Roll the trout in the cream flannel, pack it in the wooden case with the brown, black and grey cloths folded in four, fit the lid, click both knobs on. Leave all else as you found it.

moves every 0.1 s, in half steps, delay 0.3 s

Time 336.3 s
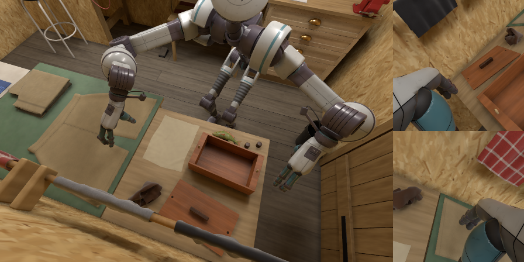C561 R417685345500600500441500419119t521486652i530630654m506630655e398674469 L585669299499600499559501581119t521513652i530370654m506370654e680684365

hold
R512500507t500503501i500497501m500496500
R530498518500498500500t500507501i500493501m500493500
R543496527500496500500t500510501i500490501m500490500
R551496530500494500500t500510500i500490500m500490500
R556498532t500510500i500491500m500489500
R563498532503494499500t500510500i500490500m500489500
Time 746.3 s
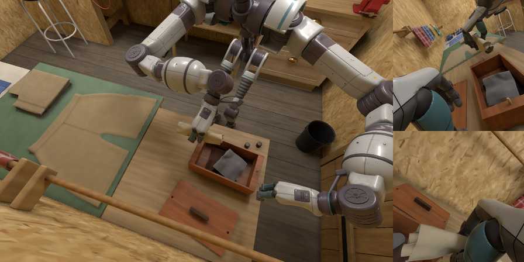C561 R507680333483597485449479417005t521538652i530561654m506566653e436658425 L568676275483599504596517479044t521474653i530410655m506410654e669633351

R554504465492502503500t502512497i500490496m500498499e548498463
R551502468492502503500t502509498i499492497m500498499e547496466
R545504472495500502500t502510498i498491497e543498471
R540504474493500502500t502509498i499492497e537496476
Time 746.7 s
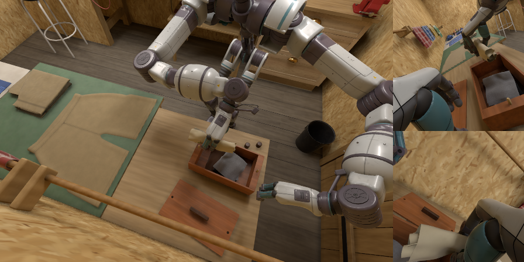C561 R519681324480596481448473419004t521539652i531560654m506566653e448658416 L568676275483599504596517479044t521474653i530410655m506410654e669633351

R533506480492502503500t502512497i499490496e527484478
R527506485492502503500t502509498i499492497e522482482
R522512487495500502500t502510498i499491497
R518522487495500502500t502509498
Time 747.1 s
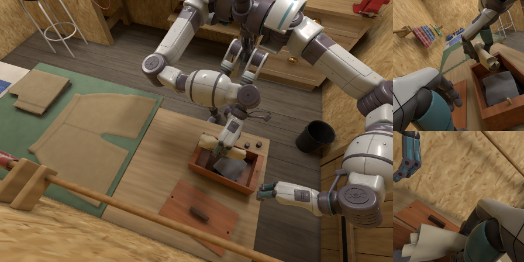C561 R529682318477594476448467421004t521539652i530561654m506565653e456656410 L568676275483599504596517479044t521474653i530410655m506410654e669633351

R514532490495500502500
R514540492497500503500
R511544493497500503500t502511498e511516500
R508544495495500502500t502513497i499490496m500498499e508516501
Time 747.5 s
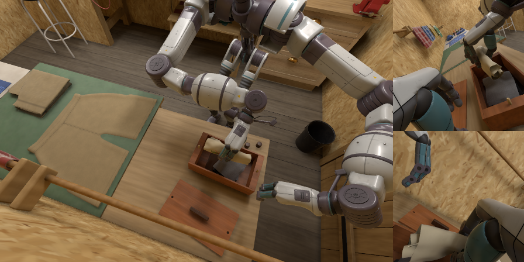C561 R534686315475593472448463423003t521539652i530560654m506565653e460657408 L568676275483599504596517479044t521474653i530410655m506410654e669633351

R506540496t502511497i499491496e507518503
R505536498497500501500t502509498i499492497m500499500e505518504
R504520500
R502508501
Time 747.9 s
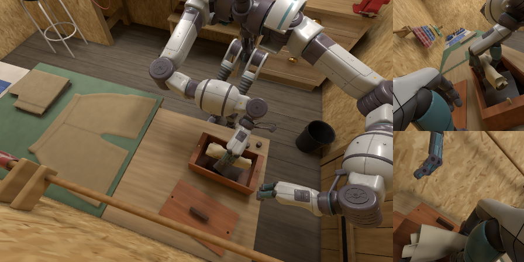C561 R536696313473592470449460424003t520540652i530560654m506565653e463661408 L568676275483599504596517479044t521474653i530410655m506410654e669633351

hold
Rm501498499
hold
hold
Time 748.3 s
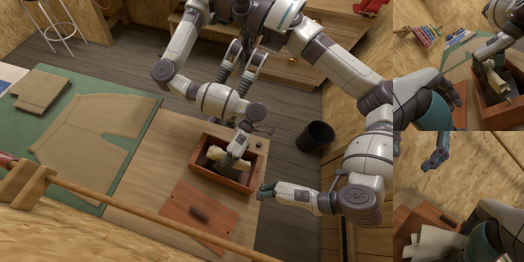C561 R536699313473591469449460424004t520539652i530561655m506565653e463663408 L568676275483598504596517479044t521474653i530410655m506410654e669633351

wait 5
R499504497
R498510495
R498514495
R498516495
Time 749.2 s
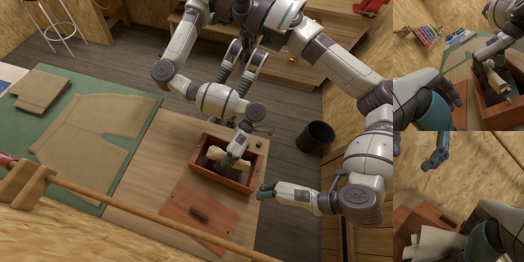C561 R536699313473591469449460424003t520539652i530561655m506565653e463663408 L568676275483598504596517479044t521474653i530410655m506410654e669633351

R498518495
R499520497
R500520500
R501518503e499504502
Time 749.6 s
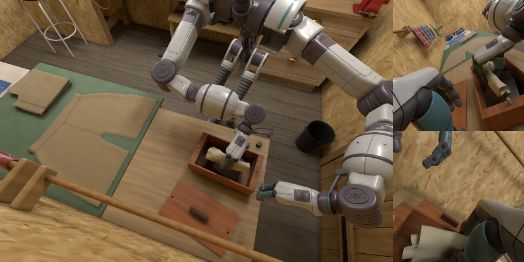C561 R535702312473591470449460424003t520539652i530561655m506565653e464665409 L568676275483598504596517479044t521474653i530410655m506410654e669633351

R502518505e499502502
R503516508
R503514508
R503510508
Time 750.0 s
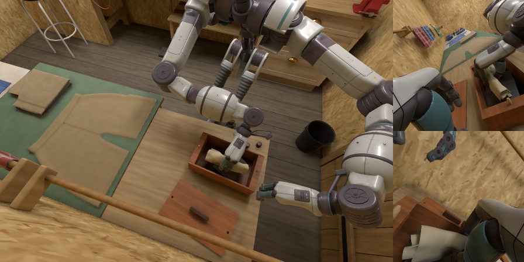C561 R536707312473591469449460424003t520539652i530561655m506565653e464666409 L568676275483598504596517479044t521474653i530410655m506410654e669633351

R502506505
hold
hold
hold
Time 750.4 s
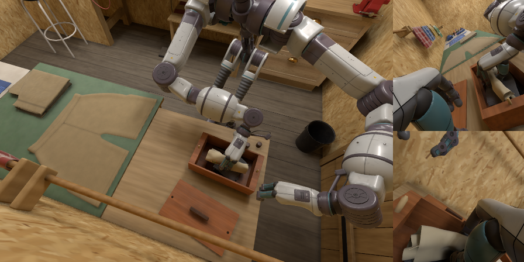C561 R536709314473591469449459424003t520539652i530561655m506565653e464668410 L568676275483598504596517479044t521474653i530410655m506410654e669633352

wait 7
Rt502505499i499499499m499504500
R499500502503498499500t501498500i500512501m499513501
R501500503t501493501i501520500m500516501
Rt500492501i500521499m500515501
R501498503503500499500
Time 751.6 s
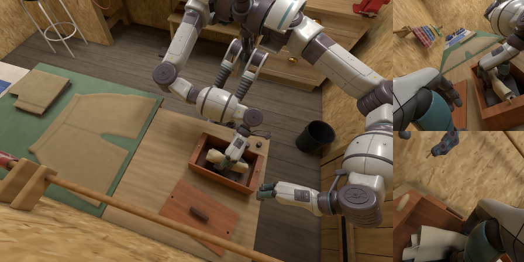C561 R536709314473591470449460424006t520539652i530563655m506567653e464668410 L568676275483598504596517479044t521474653i530410655m506410654e669633352

R501498503503500497500i499505500
Rm500501500
R499500502503498499500
hold
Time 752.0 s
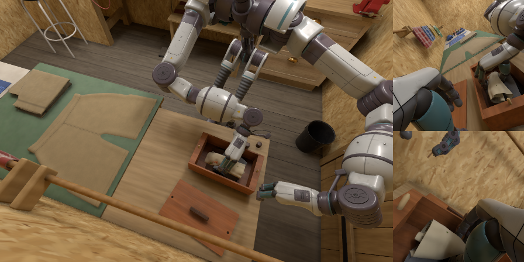C561 R537709315475592471449462423032t521532653i530584654m506584654e464668410 L568676275483598504596517479044t521474653i530410655m506410654e669633351

hold
R499502502501500498500
hold
R500500500
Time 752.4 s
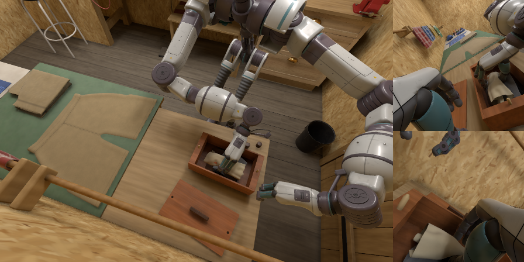C561 R537709315476593472449463422033t521531653i530584655m506585654e463668410 L568676275483598504596517479044t521474653i530410655m506410654e669633352

hold
hold
hold
R500500500503500499500t500497500i500504500m500503500
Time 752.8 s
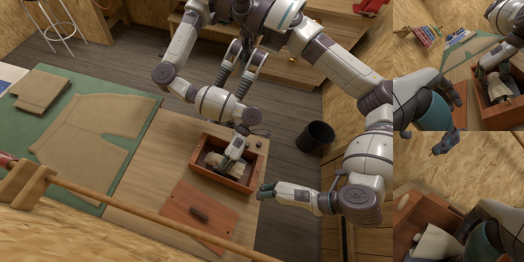C561 R537709315476593472449464422033t521531653i530584655m506585654e463668411 L568676275483598504596517479044t521474653i530410655m506410654e669633352

R500498500t500493500i500507500m500507500
R499496502503498499500t500491500i500509500m500509500
R499496502503498497500
hold
R502498501501498496500
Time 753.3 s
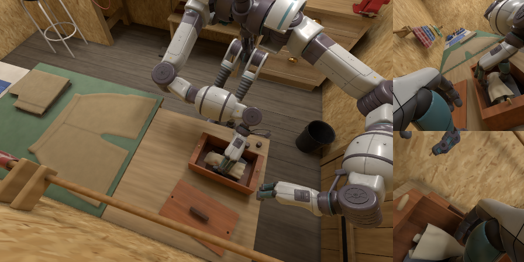C561 R537709315477594474449465421042t521527653i530589655m506589654e463668411 L568676275483598504596517479044t521474653i530410655m506410654e669633352

R502496501504498495500
hold
R500498500503500499500
R500498500503498499500
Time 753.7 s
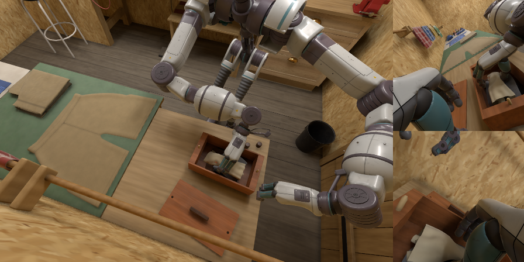C561 R537708315480595476449469420052t521522653i530594655m506594654e462668411 L568676275483598504596517479044t521474653i530410655m506410654e669633352

R500498500501498498500
hold
hold
R500492500501500498500
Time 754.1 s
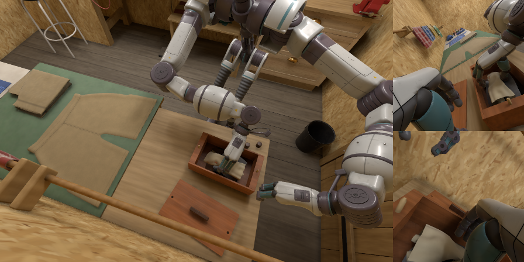C561 R537708316481596477450471419052t521522653i530594655m506594654e461668411 L568676275483598504596517479044t521474653i530410655m506410654e669633351

R501482503503498497500e494488498
R501476503504498495500e491484496
R500474504505496493500e490484498
R499470504507496494500e484468496
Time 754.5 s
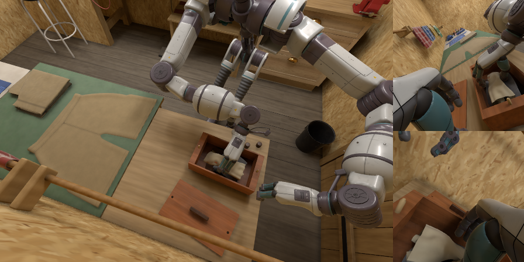C561 R537706316483596478450472418052t521522653i530594655m506594654e461667411 L568676275483598504596517479044t521474653i530410655m506410654e669633351

R497466503506494496500e479450494
R497470507504494495500e477460498
R496470509504494495500
R495470509504492495500
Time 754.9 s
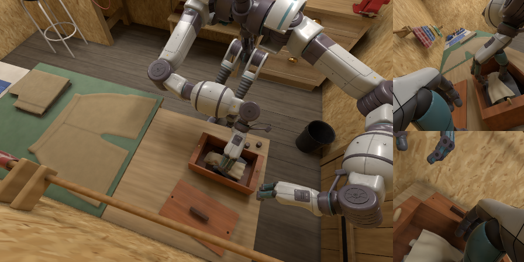C561 R537700317487597481452477415052t521522653i530594655m506594654e457660410 L568676275483598504596517479044t521474653i530410655m506410654e669633351

R493472508503494497500
R492478510503496497500
R495482509503496497500
R497490503
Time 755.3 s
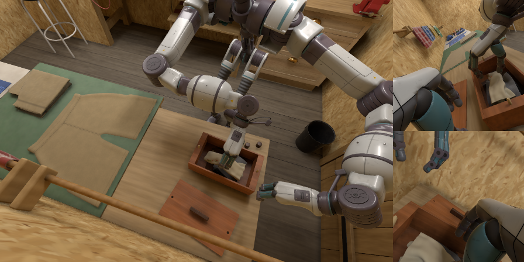C561 R536694319491598483455480413052t521522653i530594655m506594654e453657412 L568676275483598504596517479044t521474653i530410655m506410654e669633351

hold
hold
R485492507500492500500
R467486513500484500500e453484527
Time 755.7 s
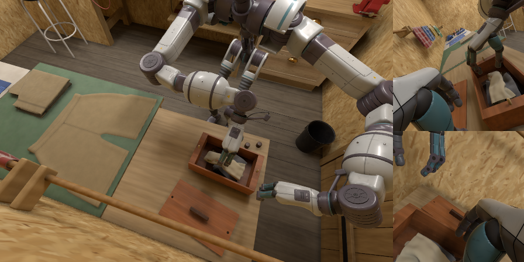C561 R535691320493598484457482412052t521522653i530594655m506594654e452656412 L568676275483598504596517479044t521474653i530410655m506410654e669633351

R454480515500480500500
R449478517500476500500
R444480517501474498500
R440480518501472498500e428486560
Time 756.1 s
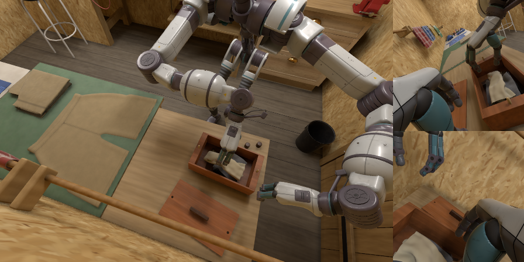C561 R531689321493598483464482409052t521522653i530594655m506594654e444653417 L568676275483598504596517479044t521474653i530410655m506410654e669633351

R437482521501470498500e426482566
R432482521501468498500e428484571
R429488523501466498500e432490577
R426494521501466498500e435490582
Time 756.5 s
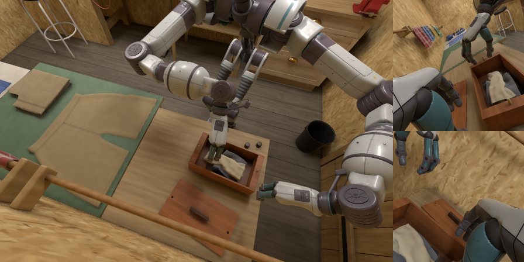C561 R519684325497598483483482403052t521522653i530594655m506594654e428650430 L568676275483598504596517479044t521474653i530410655m506410654e669633351

R424500520499464497500e440492584
R423500516497462497500e446490582
R420502513497462497500
R420502508497464497500
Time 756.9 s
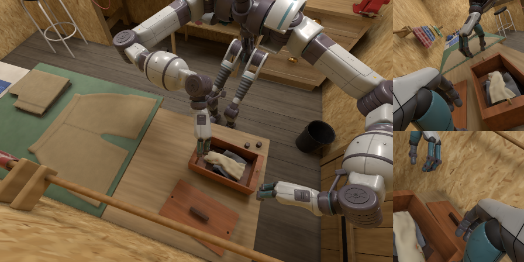C561 R503682330501598482508482402052t521522653i530594655m506594654e414648447 L568676275483598504596517479044t521474653i530410655m506410654e669633352

R422502503498466495500
R425504500500466496500
R429504497499468497500
R431506495497470497500
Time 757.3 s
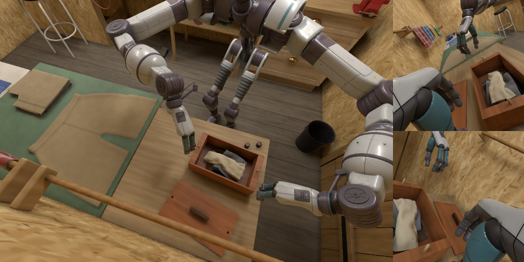C561 R487682332507598481535479409052t521522653i530594655m506594654e406645461 L568676275483598504596517479044t521474653i530410655m506410654e669633352

R438508496497472497500
R440508494498474499500
R449506494498476499500e504512495
R460506493498480499500
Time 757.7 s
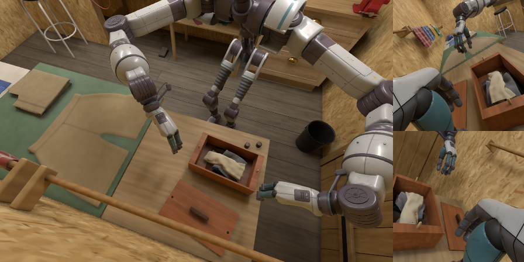C561 R472683332513597481555477420052t521522653i530594655m506594654e404648466 L568676275483598504596517479044t521474653i530410655m506410654e669633351

R476502495500490500500
hold
hold
R500500500500500500500
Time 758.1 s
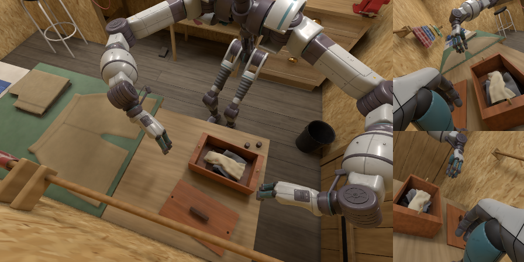C561 R462685330517597482567475430052t521522653i530594655m506594654e405650465 L568676275483599504596517479044t521474653i530410655m506410654e669633351

hold
hold
hold
L486500497500492500500t500497500i500503500m500503500
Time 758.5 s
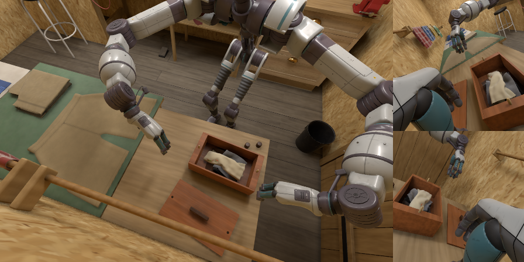C561 R461685330517597482568475430052t521522653i530594655m506594654e405650465 L568676275483598504596517479044t521474653i530410655m506410654e669633351

L471500493501484498500i500502500m500501500
L462502492499480497500t501488498i500507498m500503499
L459504491499476497500t500499500i500502500m500502500
L455504489499472497500t500496500i500504500
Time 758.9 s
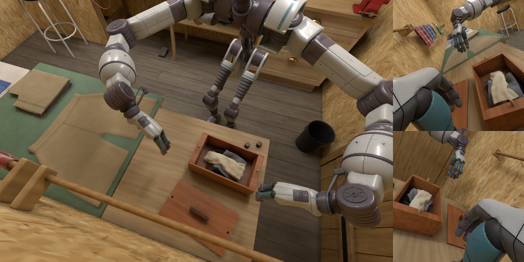C561 R462685330517597482568475430052t521522653i530594655m506594654e405650465 L564676274484599503598516486039t522472653i530412654m506411654e668633351

L451506488499472497500t501488497i500509498m500505499
L449510489499470497500t500501500i500499500m500500501
L444512490499468497500t499506501m500499501
L442512489499466497500e485492490
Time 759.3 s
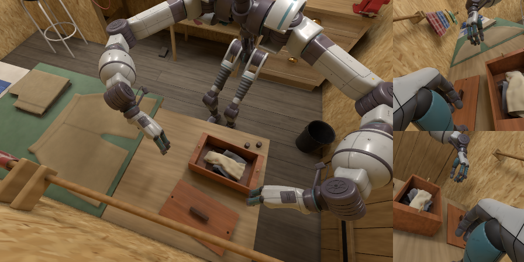C561 R461685330517597482568475430052t521522653i530594655m506594654e405650465 L555677272486599501599514503027t522464652i530419654m506414654e666633350

L442512489499464497500
L440514490497464497500
L438520489497464497500
L440522490500464496500
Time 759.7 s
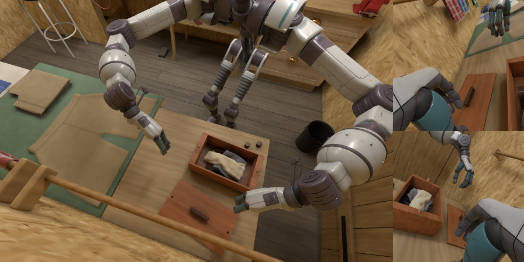C561 R461685330517597482568475430052t521522653i530594655m506594654e405650465 L543679269488599498595512529035t521470653i530414654m506414655e662633347

L440524490501466496500
L441530491501466496500
L443534491501468496500
L445538492501470496500
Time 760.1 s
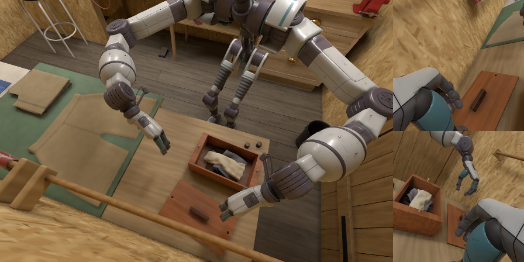C561 R461685330517597482568475430052t521522653i530594655m506594654e405650465 L529684267492600497585508553035t521470653i530414654m506413655e653633342

L447542493500472496500
L451544494500472494500e443512481
L453544495501474496500e445508481
L457542495501476496500
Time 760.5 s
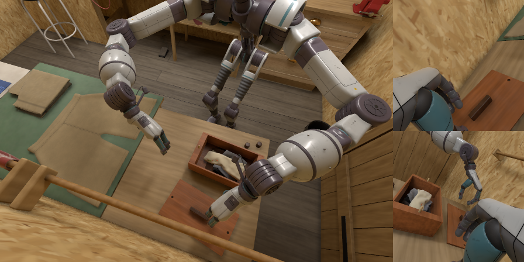C561 R461685330517597482568475430052t521522653i530594655m506594654e405650465 L517692265496600498571505571035t521470653i530414654m506413655e641636337

L463542495501478496500
L467536496501480496500
L473532498499484497500
L484516498498490499500
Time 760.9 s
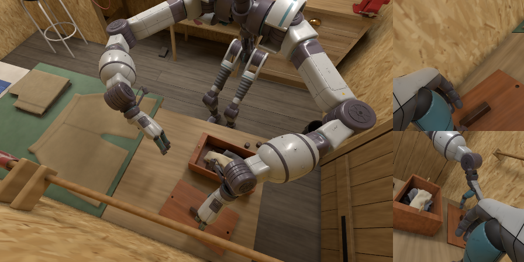C561 R461685330517597482567475430052t521522653i530594655m506594654e405650465 L508701264499600500557501582035t521470653i530414654m506413655e630639333

hold
L500500500
R502500501
hold
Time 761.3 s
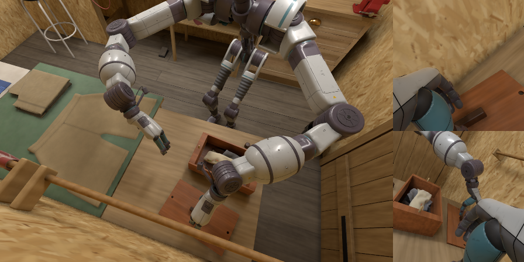C561 R461685330517597482568475430052t521522653i530594655m506594654e405650465 L504705264499600500550501587035t521470653i530414654m506413655e624641332

hold
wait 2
L500508500
L500516500
L498524499
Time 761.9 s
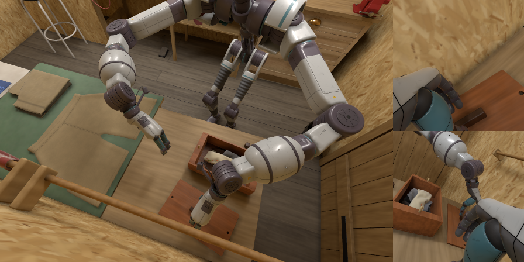C561 R462685330517597482567475430052t521522653i530594655m506594654e405650465 L504706264499600499550501587035t521470653i530414654m506413655e624641332

L496528499500502500500
L496528499
L498526499
L498524499
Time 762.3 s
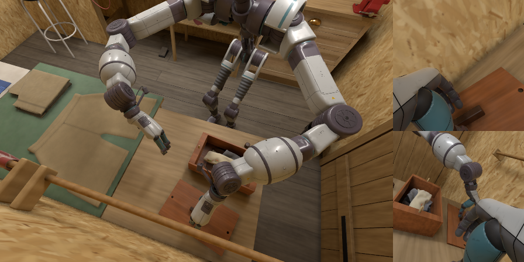C561 R462685330517597482567475430052t521522653i530594655m506594654e405650465 L504711264500600500550500586035t521470653i530414654m506413655e624643332

L498520499e494502500
L500512500
hold
hold
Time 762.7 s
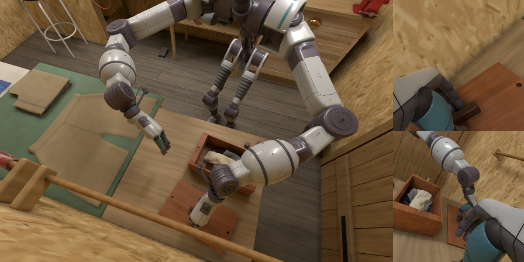C561 R462684330517597482568475430052t521522653i530594655m506594654e405650465 L503715263499600499551501586035t521470653i530414654m506414655e622645332

hold
Lt500498501m500502500
Lt500495501i500503501m500505500
Lt500495500m500505500
Lt500493500i500505500m500505500
Lt500493500i500507500m500505500
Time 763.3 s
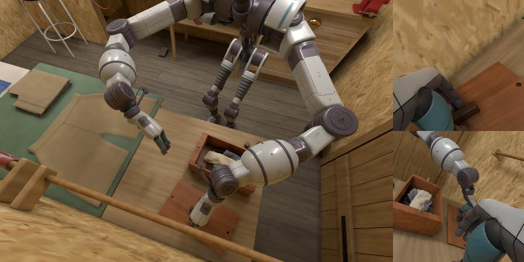C561 R462685331517597482568475430052t521522653i530594655m506594654e405650465 L503715264499600499551501586034t521469653i530414654m506414655e622645332

Lt500495500m500505500
Lt500493499i500506500m500505500
Lt500492499i500507500m500505500
Li500502499m500501499
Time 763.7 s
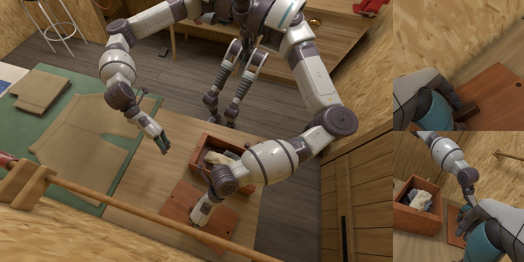C561 R462685331517597482568475430052t521522653i530594655m506594654e405650465 L503715264499600500551501586022t521464654i530421655m506421655e622645332

Lt500500499i500503499m500501499
L502506501501500498500t501487496i500510497m500505498
Lt503476491i499518494m501510497
Lt504466486i499524490m501512495
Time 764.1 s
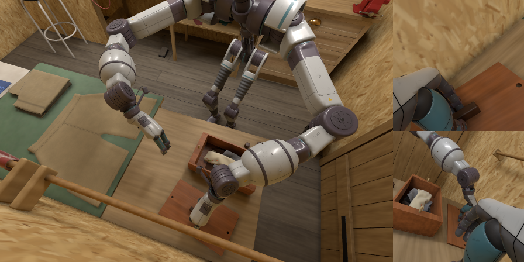C561 R462685330517597482568475430052t521522653i530594655m506594654e405650465 L503715264499600499551501586013t521458653i530425655m506424654e622645333

hold
hold
hold
hold
hold
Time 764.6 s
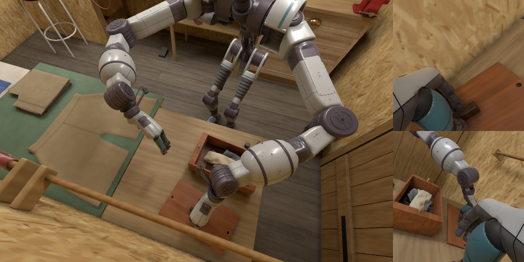C561 R462685330517597482567475430052t521522653i530594655m506594654e405650465 L503715263499600499551501586010t521457653i529427654m506426654e622645332

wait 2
L502492501
L502478501
L500466500
L500460500
L502456501
L502454501
L501450503e505476498
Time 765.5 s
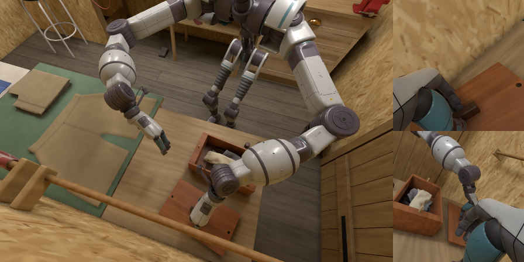C561 R462685330517597482568475430052t521522653i530594655m506594654e405650465 L503710264500600500550500586010t521457653i529427654m506426654e623643332

L502444505e505474498
L502440507e507474498
L503440510500498500500e507474498
L507444511
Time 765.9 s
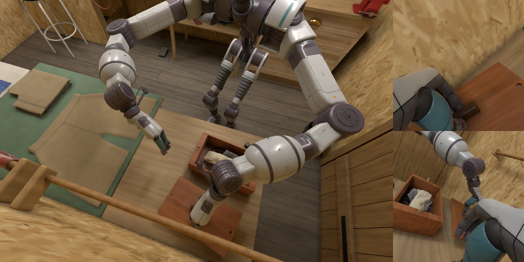C561 R462685330517597482568475430052t521522653i530594655m506594654e405650465 L504699264500600500550500586010t521457653i529427654m506426654e625638332

L508450514
L511462517
L512472524501498498500
L519478535500496500500
